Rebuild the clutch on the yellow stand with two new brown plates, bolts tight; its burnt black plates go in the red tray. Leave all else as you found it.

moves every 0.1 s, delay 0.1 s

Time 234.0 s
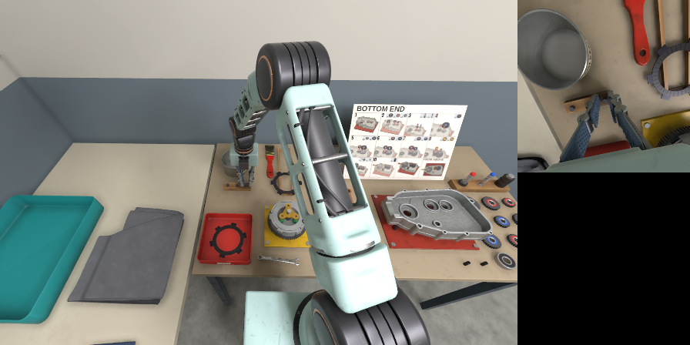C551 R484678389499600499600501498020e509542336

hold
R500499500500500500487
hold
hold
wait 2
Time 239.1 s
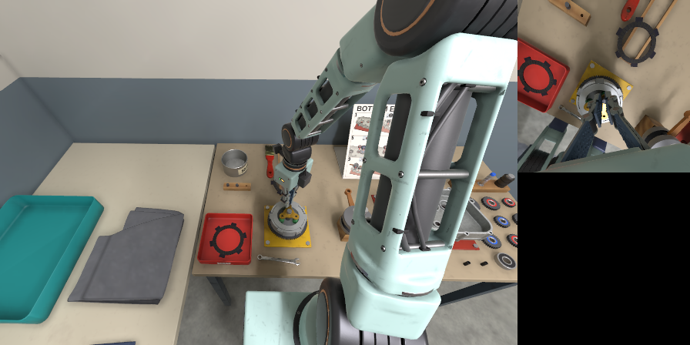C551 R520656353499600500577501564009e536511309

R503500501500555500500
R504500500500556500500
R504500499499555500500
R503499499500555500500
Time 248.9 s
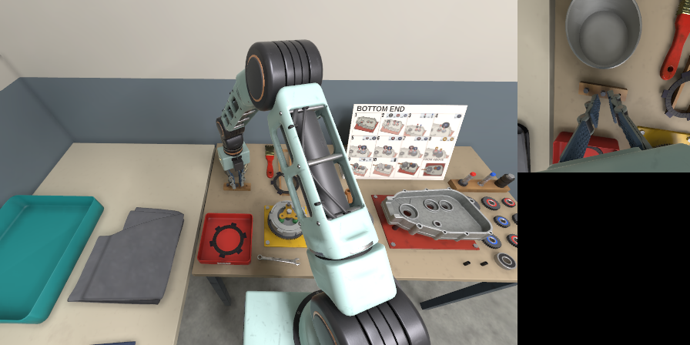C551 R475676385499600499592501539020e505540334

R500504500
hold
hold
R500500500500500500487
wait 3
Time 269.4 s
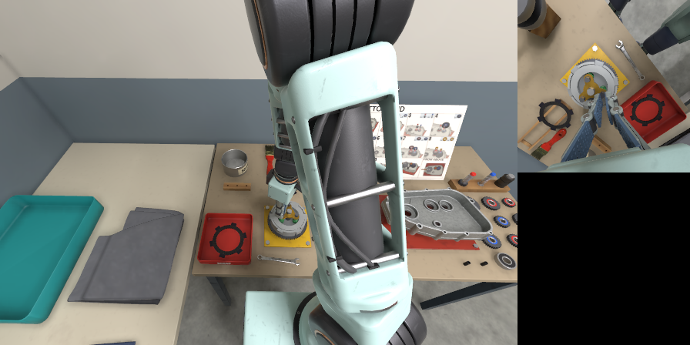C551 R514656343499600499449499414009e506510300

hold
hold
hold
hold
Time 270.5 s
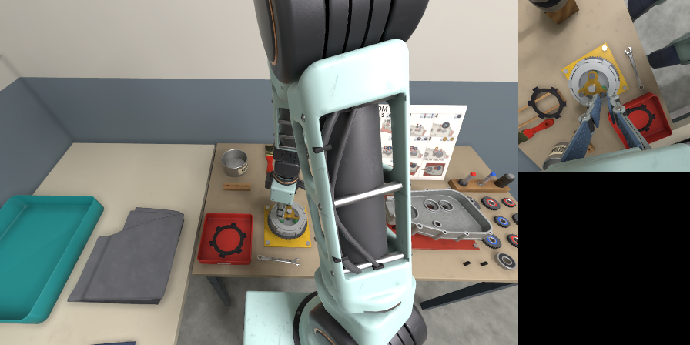C551 R514656342500600499482499402016e508509300

R501501496500442500500
R501500496500441500500
R502500498500442500500
R503500498500442500500
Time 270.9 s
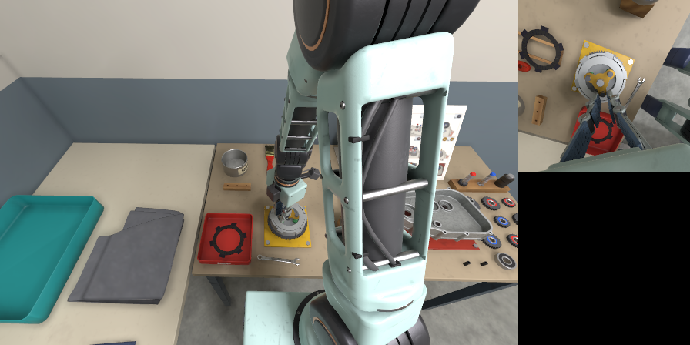C551 R514656341500600499572500431016e517508301

R503500498500442500500
R503500499500445500500
R502500500500466500500
R501500500
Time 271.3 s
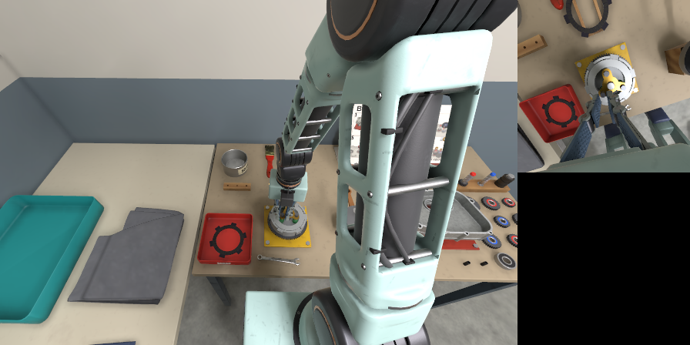C551 R515656340500600500600500493016e522507302

R500500499500498500500
hold
hold
hold
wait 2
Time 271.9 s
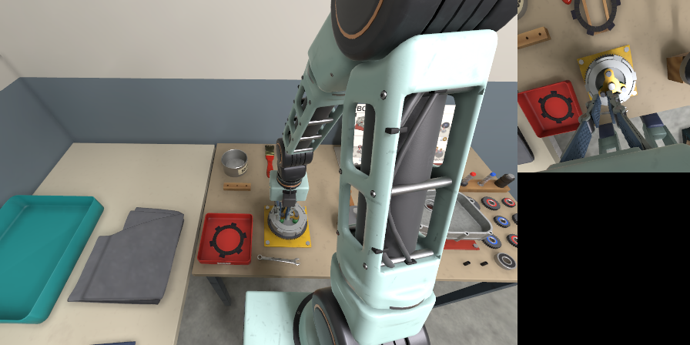C551 R515656340500600500600500498016e523507302

R500501501
hold
hold
hold
R500500500500506500492
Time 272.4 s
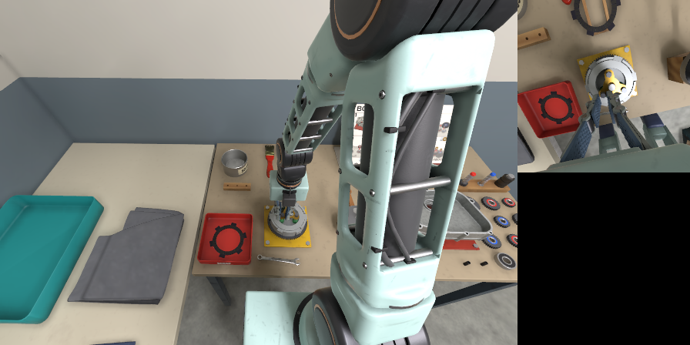C551 R515656340500600500600500498016e523507302

R499500500500515500500
R498500500499530500500
R497500500499545500496
R497500501500553500500
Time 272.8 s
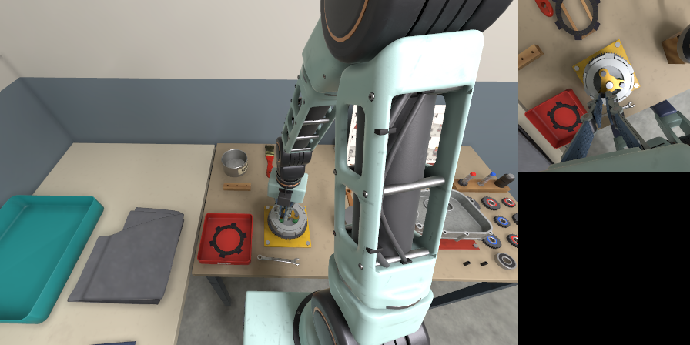C551 R515656340500600499594500466009e521508302

R497500502500555500500
R497500502500555500500
R498500503500555500500
R498500503500556500500
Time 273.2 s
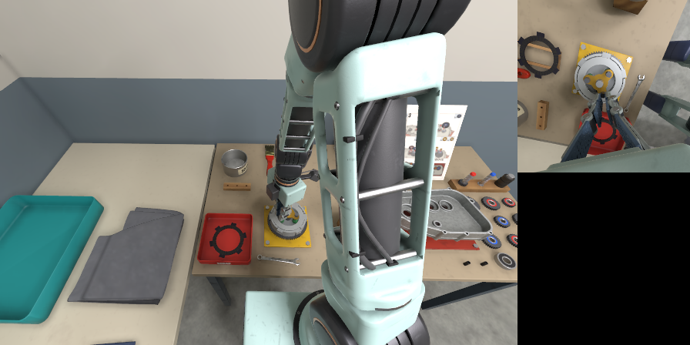C551 R514656341499600499538499407009e514508301

R499500503500555500500
R500500503500551499500
R500500503500543499500
R500500502500526500500
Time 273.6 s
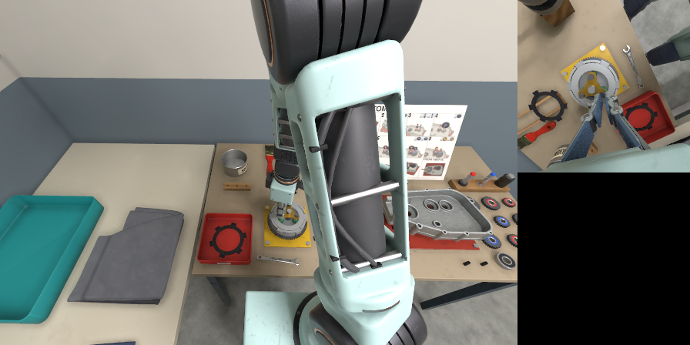C551 R514657343500600499461499408009e507510301

hold
hold
R499499499501481500507
R498500498501461500500
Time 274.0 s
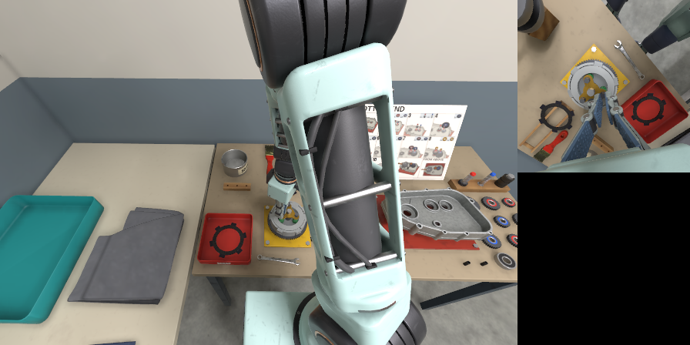C551 R514657343499600499450499413009e505510301

R499500497500449500500
R500500496500445500500
R501500496500442501500
R502500497500442500500
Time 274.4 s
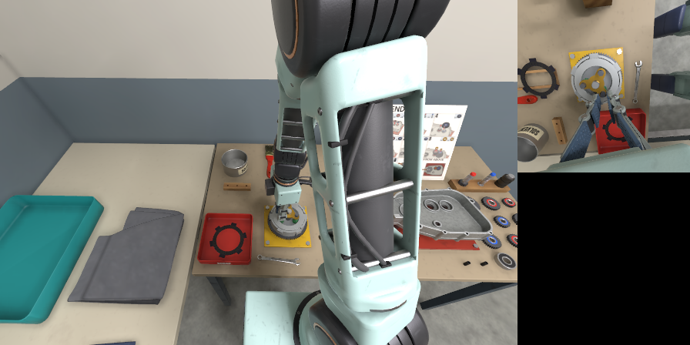C551 R514657341499600499535500406016e513508301

R503499498500441500500
R503500498500442500500
R503500498500442500500
R503500498500446500500
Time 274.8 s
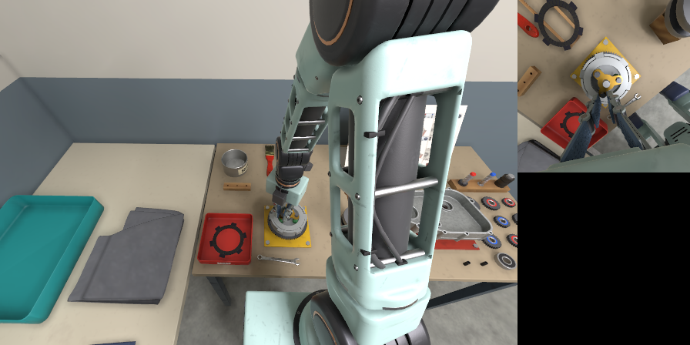C551 R515656341500600500591500458016e519508302

R502500499500466500500
hold
hold
hold
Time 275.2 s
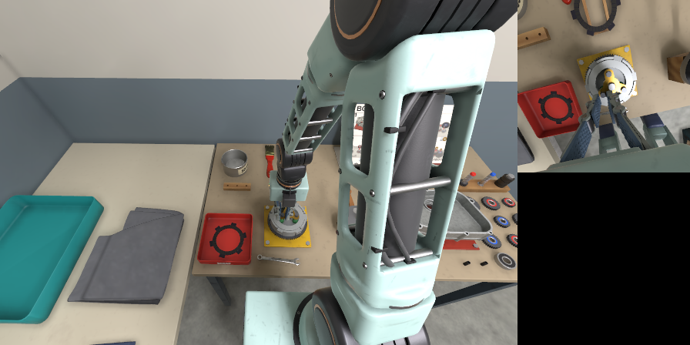C551 R515656340500600500600500498016e523507302

R500500500499506500492
R499500500499514500500
R498500501500530500500
R497500501500545500500
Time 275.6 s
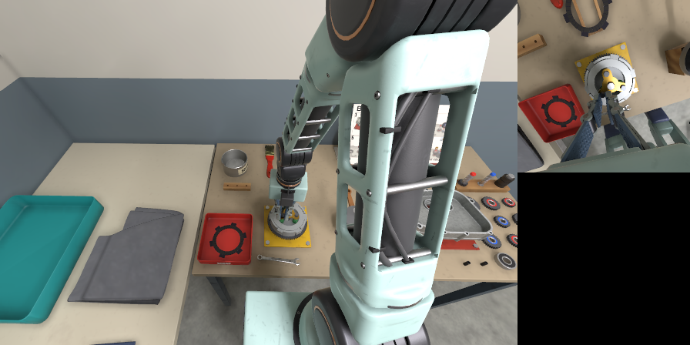C551 R515656340500600499596500474010e521508302

R497500501500552500497
R497500502500556500500
R497500503500555500500
R498500503500555500500
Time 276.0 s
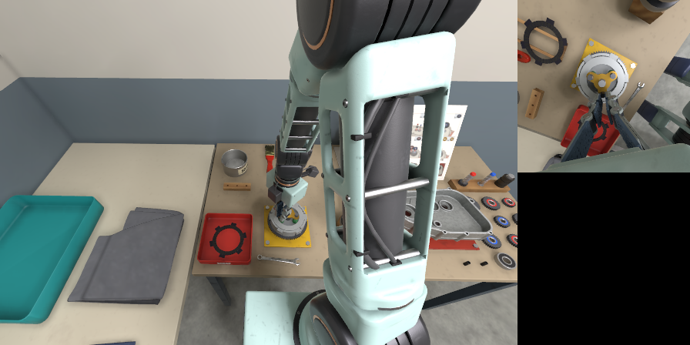C551 R514657341499600499547499412009e514508301

R499500503500555500500
R499500503500554500500
R500500503500550499500
R500500503500544499500
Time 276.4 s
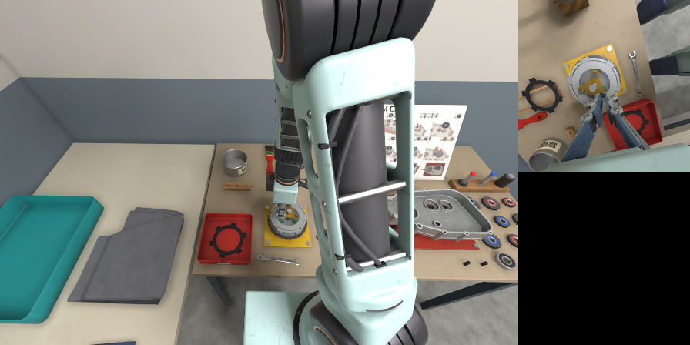C551 R514657342499600499478499402009e509509301

R500500502500527500500
hold
hold
R499500499501481500507
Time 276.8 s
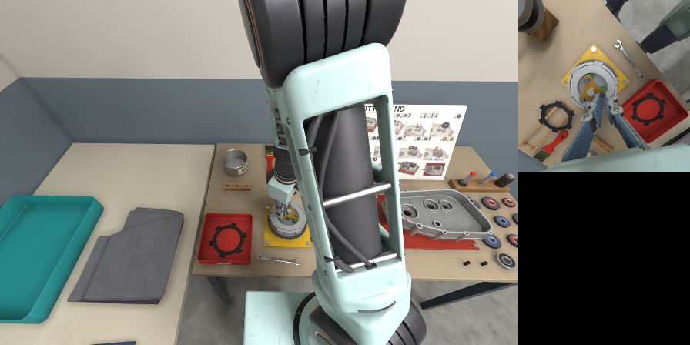C551 R514657343499600499447499415009e505510301

R499500498501461500500
R499500497500449500500
R500500496500444500500
R501500496500442500500
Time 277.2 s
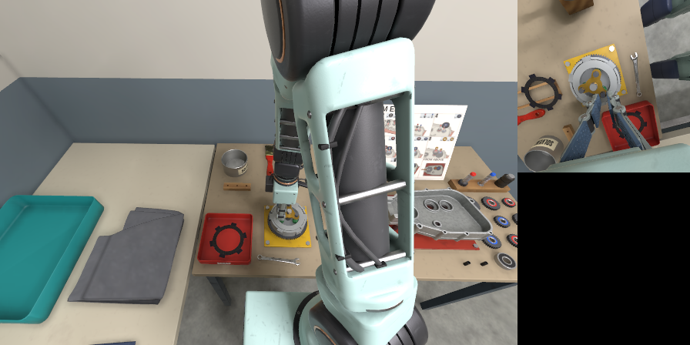C551 R514657342500600499504499400016e509509301

R502500497500442500500
R502499498500441501500
R503499497500442501500
R504500498500442500500
